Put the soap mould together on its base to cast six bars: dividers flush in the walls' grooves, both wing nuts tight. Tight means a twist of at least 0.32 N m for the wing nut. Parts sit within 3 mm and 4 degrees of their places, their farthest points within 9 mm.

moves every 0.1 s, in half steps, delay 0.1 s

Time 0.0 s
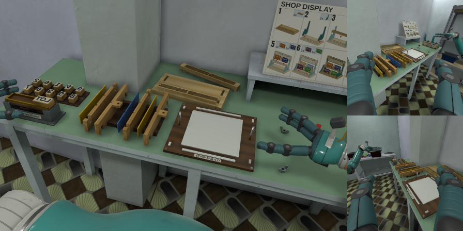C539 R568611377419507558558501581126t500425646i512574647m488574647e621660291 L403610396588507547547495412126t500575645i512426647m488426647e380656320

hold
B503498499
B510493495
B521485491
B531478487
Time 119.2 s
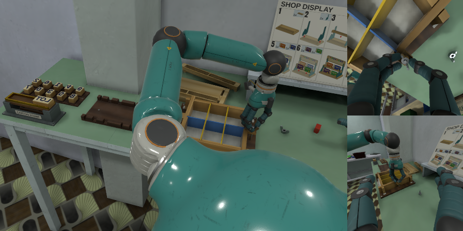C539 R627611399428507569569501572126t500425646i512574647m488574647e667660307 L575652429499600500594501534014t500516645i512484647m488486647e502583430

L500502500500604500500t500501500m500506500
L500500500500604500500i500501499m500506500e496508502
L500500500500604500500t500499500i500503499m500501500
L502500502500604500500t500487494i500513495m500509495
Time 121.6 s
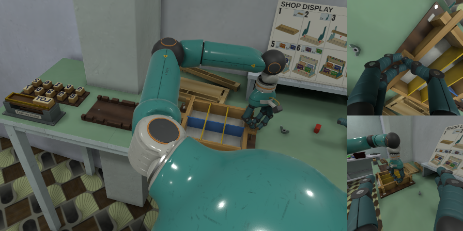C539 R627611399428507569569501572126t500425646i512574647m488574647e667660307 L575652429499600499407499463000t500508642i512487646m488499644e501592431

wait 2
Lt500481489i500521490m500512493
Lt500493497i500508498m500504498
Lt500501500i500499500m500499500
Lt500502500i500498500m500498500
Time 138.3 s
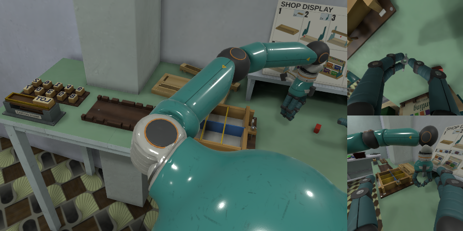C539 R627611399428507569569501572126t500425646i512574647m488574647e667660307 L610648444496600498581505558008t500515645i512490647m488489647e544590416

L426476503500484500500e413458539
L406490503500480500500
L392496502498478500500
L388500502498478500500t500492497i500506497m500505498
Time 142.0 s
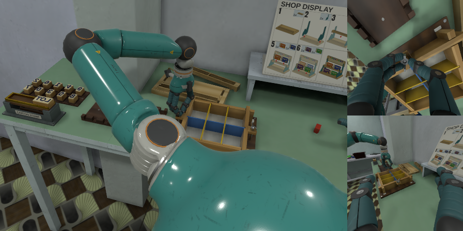C539 R627611399428507569569501572126t500425646i512574647m488574647e667660307 L513652445500600499582500557007t500515645i512490647m488491646e448580411

hold
hold
hold
Lt500495498i500504498m500502499
Lt500499500i500500501m500500501
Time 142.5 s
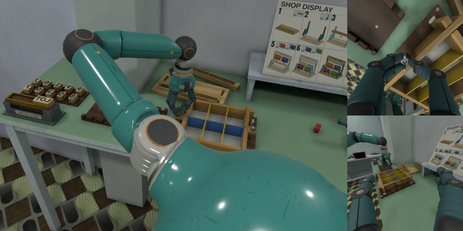C539 R627611399428507569569501572126t500425646i512574647m488574647e667660307 L513652445500600499591500541008t500516646i512490647m488490646e448580411

Lt500501500i500498500m500498500
Lt500502500i500497500m500497500
Lt500504500i500496500m500496500
Lt500508500i500489500m500490500
Lt500514500i500485500m500484500
Lt500509499m500487500
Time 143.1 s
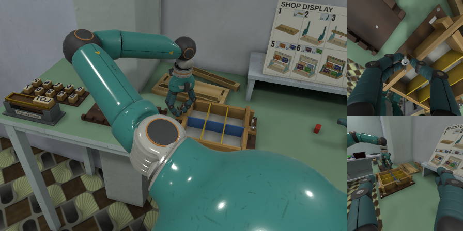C539 R627611399428507569569501572126t500425646i512574647m488574647e667660307 L513652445500600499591500542018t500520646i512485647m488486646e448580411

Lt500504499
hold
L498496500
L492492496
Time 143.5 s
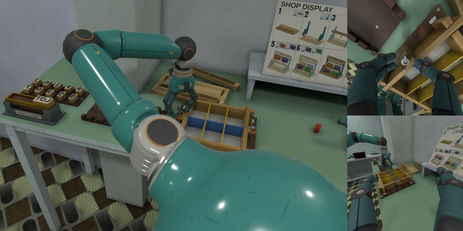C539 R627611399428507569569501572126t500425646i512574647m488574647e667660307 L513652445500600499591500542039t500529645i512473647m488473646e448580411

L492492490500498500500
L499496482500494500500
L499500472500488500500
L493500464500482500500
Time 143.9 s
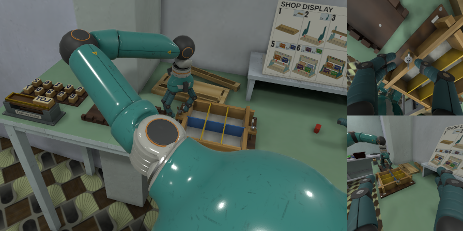C539 R627611399428507569569501572126t500425646i512574647m488574647e667660307 L512651443500600499590500543039t500529645i512473647m488473646e447580409

L481500463500480500500
L469500475500480500500
L462502491498480500500t500498500
L462502507498480500500t500496500
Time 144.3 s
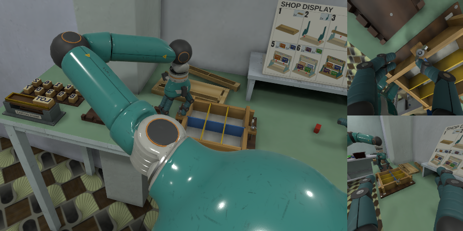C539 R627611399428507569569501572126t500425646i512574647m488574647e667660307 L509650436501600500583500556042t500532645i512473647m488473646e442580405

L471502523498478502500t500495500
L485502537500478502500
L505502540500478500500t500498500e521492519
L525502535500480500500e529492527
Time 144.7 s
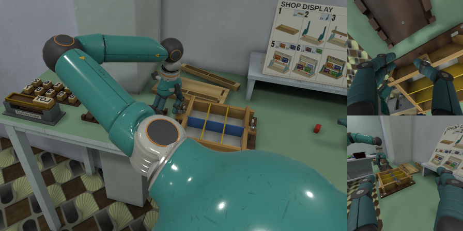C539 R627611399428507569569501572126t500425646i512574647m488574647e667660307 L503651438500600499575501566037t500527645i512473647m488473646e440580403

L539500521500480500500t500502500
L546502504500480500500t500504501
L544500488502480500500t500505501
L537500471500480500500t500505501
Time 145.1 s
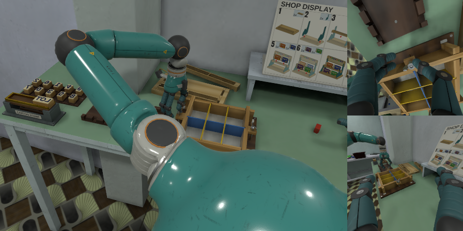C539 R627611399428507569569501572126t500425646i512574647m488574647e667660307 L508651444500600499564501577034t500524645i512473647m488473646e446579408

L524498459500480500500t500505500
L506500454500480500500
L487500460500480500500
L473500471498480500500t500497500
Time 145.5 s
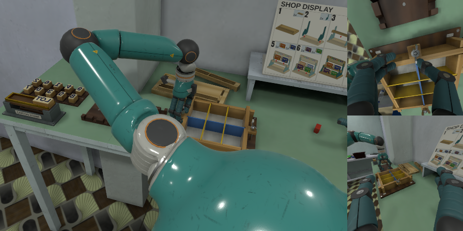C539 R627611399428507569569501572126t500425646i512574647m488574647e667660307 L514651437500600500550500587043t500533646i512473647m488473646e447579409

L464502489498480500500t500495499
L462502507500480500500t500493499
L465502525500478502500t500494499
L481502537500478500500
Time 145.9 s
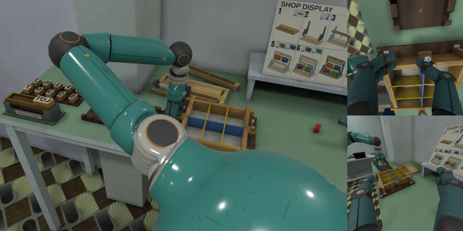C539 R628611399428507569569501572126t500425646i512574647m488574647e667660307 L509651434500600500537500593040t500530645i512473647m488473646e441579404

L502502542500478500500
L523502539500480500500t500502501
L537502527500480500500t500504501
L544502512500480500500e537490529
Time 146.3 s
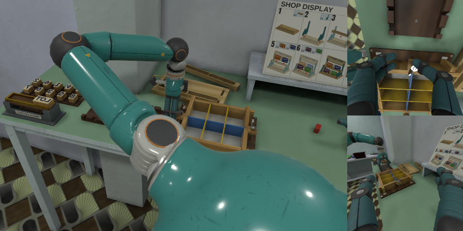C539 R627611399428507569569501572126t500425646i512574647m488574647e667660307 L507651440500600499523500597034t500524644i512473647m488473646e443580406

L544500492500480500500t500505501
L541498475500480500500t500505501
L527500463500480500500
L510500458500480500500
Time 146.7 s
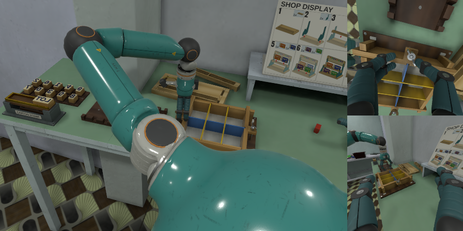C539 R627611399428507569569501572126t500425646i512574647m488574647e667660307 L517651441500600499506501600041t500531646i512473647m488473646e450578411

L491500462500480500500t500497500
L475500471498480500500
L466500487498480500500t500494499
L458502504498478502500t500495499
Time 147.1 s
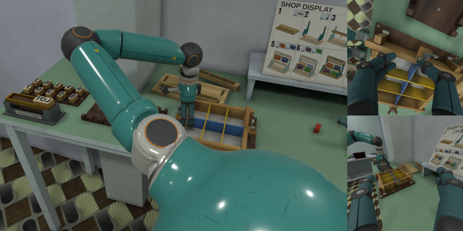C539 R627611399428507569569501572126t500425646i512574647m488574647e667660307 L517651434500600500493500600044t500534646i512473647m488473646e447578409

L465502523500478500500t500497499
L479502537500478500500
L496504544500480502500
L516502543500480502500t500503501
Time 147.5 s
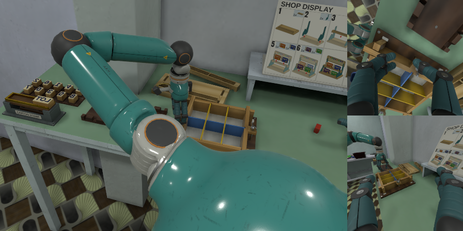C539 R627611399428507569569501572126t500425646i512574647m488574647e667660307 L510651436501600499476501597035t500525645i512473647m488473646e443579406

L533502533500480500500t500504501
L545500518500480498500t500505501
L546500500500480500500
L543500482500480500500t500502501e527492517
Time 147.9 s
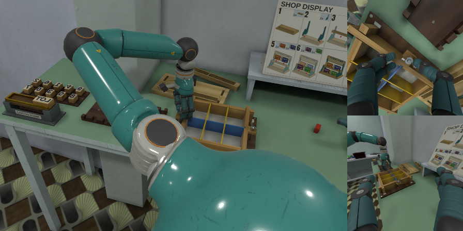C539 R627611399428507569569501572126t500425646i512574647m488574647e667660307 L516652443500600499461501592038t500528645i512473647m488473646e450579412

L529500467500480500500e516488507
L511498460500480500500t500498500
L493500464500480500500t500496499
L477502471500480500500t500495499
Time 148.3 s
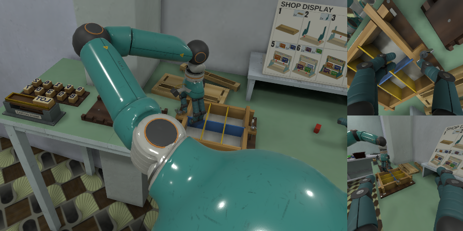C539 R627611399428507569569501572126t500425646i512574647m488574647e667660307 L522651438500600499447501585044t500534647i512473647m488473646e453577414

L463502483500480500500t500495499
L458502502500480500500
L463502521498478500500t500499500
L475502537498478500500t500501500
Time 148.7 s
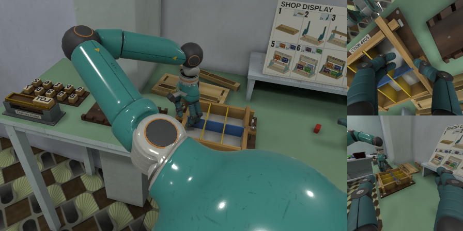C539 R627611399428507569569501572126t500425646i512574647m488574647e667660306 L516651434500600500436500577036t500526645i512473647m488473646e448578410

L492502546500478500500t500503500
L512502546500480500500t500505501
L529502537500480500500t500505501
L541500524500480500500t500505501
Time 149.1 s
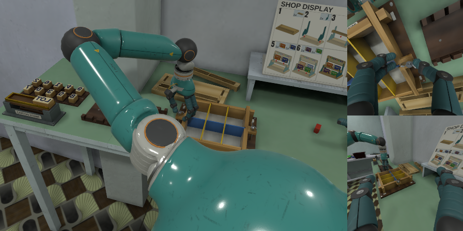C539 R627611399428507569569501572126t500425646i512574647m488574647e667660307 L514652442500600499425501566035t500525645i512473647m488473646e449578411

L544500506500480500500
L540500487500480500500
L529500473502480500500t500498499e518488507
L515500463500480500500t500496499
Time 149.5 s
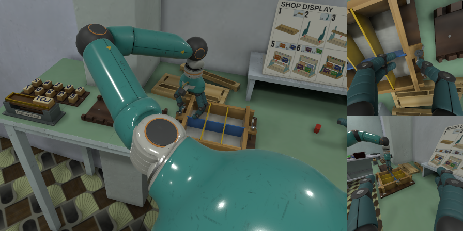C539 R627611399428507569569501572126t500425646i512574647m488574647e667660307 L522652445500600499416501554043t500533646i512473647m488473646e456578416

L497500462500480500500t500494499
L475502465498480500500t500494499
L463502481498480500500t500495500
L456502500498478500500
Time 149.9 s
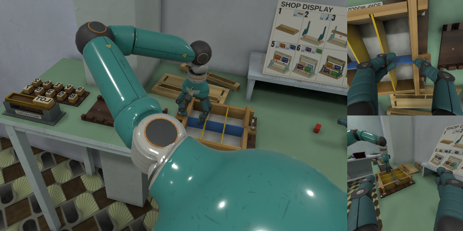C539 R628611399428507569569501572126t500425646i512574647m488574647e667660306 L523652438500600500408501540038t500528645i512473647m488473646e454576414

L459504519500478502500t500501501
L469504535500480502500t500504501
L484502543500480500500t500506501
L504502548500480500500t500506501
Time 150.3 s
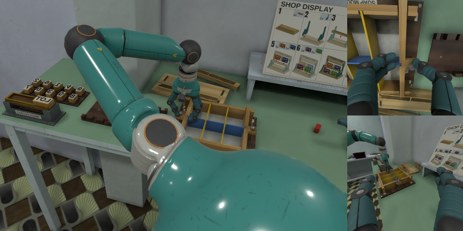C539 R627611399428507569569501572126t500425646i512574647m488574647e667660306 L516652441500600499403500525034t500524645i512473647m488473646e450577411

L519500541500482500500t500505501
L525500527500486500500t500503500
L516500511502490500500t500501500
L500500496
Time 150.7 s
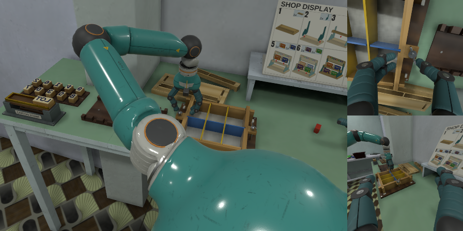C539 R627611399428507569569501572126t500425646i512574647m488574647e667660306 L517652448500600499401500513041t500531646i512473647m488473646e454578415

L486498487t500497499
L479498483
L477498483t500498500
L479498485
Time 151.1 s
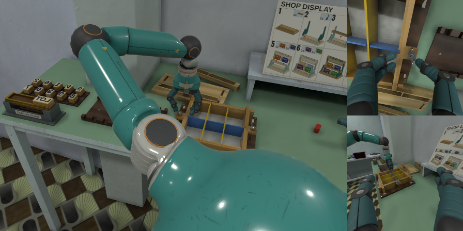C539 R627611399428507569569501572126t500425646i512574647m488574647e667660306 L516652447500600500400500510040t500530645i512473647m488473646e452578413

L486500489t500499500
L494500496
hold
hold
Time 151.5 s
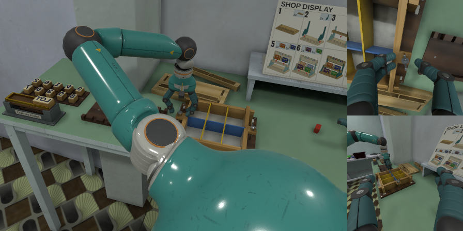C539 R627611399428507569569501572126t500425646i512574647m488574647e667660306 L513652445500600500400500510039t500529645i512473647m488473646e449578411

L500500500498486500500t500495500i500506500m500505500
L500500502498476500500
L500500502500482500500t500495500i500506500
Lt500495500i500506500m500505500
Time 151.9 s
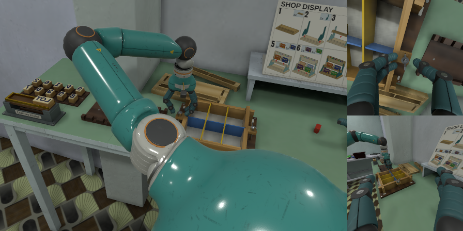C539 R627611399428507569569501572126t500425646i512574647m488574647e667660306 L513652445500600499400500499031t500525645i512477647m488477646e449578411

Lt500495500i500506500m500505500
L500500500500504500500t500495500i500506500m500505500
L500500500500524500500t500495500i500506500m500505500
L500500500500550500500t500495500i500506500m500505500e500496498
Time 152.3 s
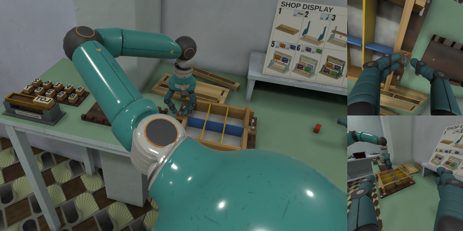C539 R627611399428507569569501572126t500425646i512574647m488574647e667660306 L513652445500600499400500501019t500519645i512484647m488482646e449578411

L500500500500574498500t500495500i500506499m500505500
L500498500500592498500t500495500i500506499m500505500
L500498500502598500500t500501500i500501499m500505500
L498500500502600500500t500501500i500502499m500505500
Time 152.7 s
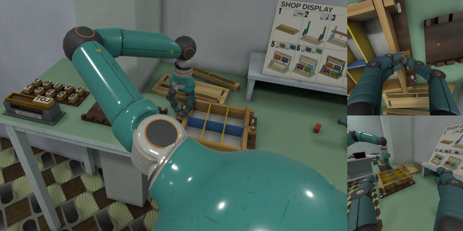C539 R627611399428507569569501572126t500425646i512574647m488574647e667660307 L513652445501600499412501548011t500515646i512487648m488487647e449578411

L498500500500600500500m500505500e502496500
L498502500500600500500m500505500
L498500500500600500500t500499500i500503499m500502500
L498500500500602500500t500487495i500513495m500508496
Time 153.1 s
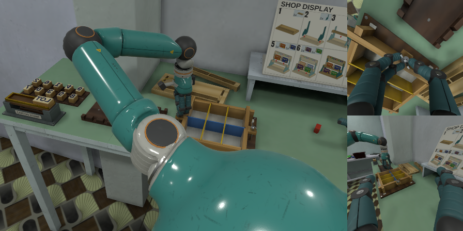C539 R627611399428507569569501572126t500425646i512574647m488574647e667660307 L514652445501600499477501597009t500516646i512485648m488493647e449578411

L498500502502600500500t500475487i500522490m500516491
L498500502502598500500t500469481i500529485m500522487
L498500502500584500500t500475484m500519489e500500500
L498500502500566500500t500474483i500528485m500519489
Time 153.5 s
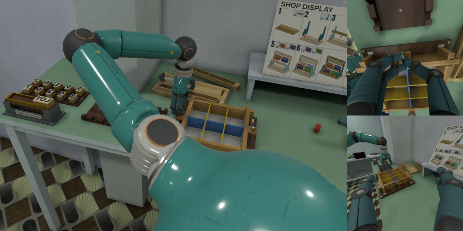C539 R627611399428507569569501572126t500425646i512574647m488574647e667660307 L514652445501600499547500588000t500507643i512488647m488498644e448580411

L498500502500538500500
hold
hold
L498500504500518502500
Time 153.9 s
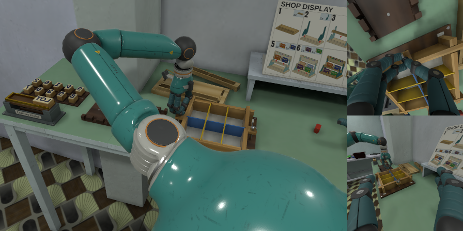C539 R627611399428507569569501572126t500425646i512574647m488574647e667660307 L514652445501600499566500575000t500507643i512488647m488498644e448580411

L498500504500538502500
L498500504500558500500
L500500504500568500500
L500500504500562500500e502494500
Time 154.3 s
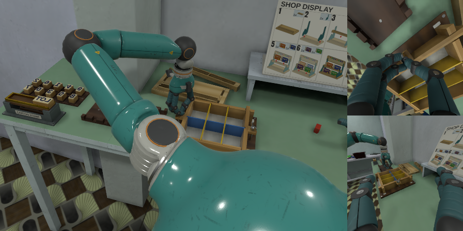C539 R627611399428507569569501572126t500425646i512574647m488574647e667660307 L513652444501600499583500556000t500508643i512488647m488498644e448580411

L500500504500550500500
L500500504500530500500
hold
hold
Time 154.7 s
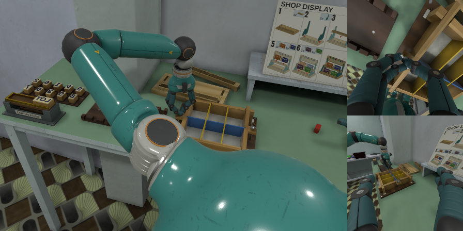C539 R627611399428507569569501572126t500425646i512574647m488574647e667660307 L513652444501600499597499524000t500508643i512488647m488499644e448579411

L500500504502518502500
L500500504502536502500m500517490
L500500504500552502500
L502500504500560500500
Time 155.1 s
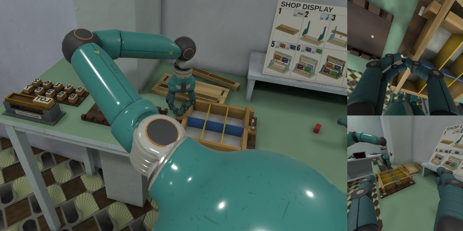C539 R627611399428507569569501572126t500425646i512574647m488574647e667660307 L513652444501600499600499508000t500508643i512487647m488499644e448580411

L502500504500556500500
L502500504500546500500i500531484m500516491
L502500504500528502500
hold
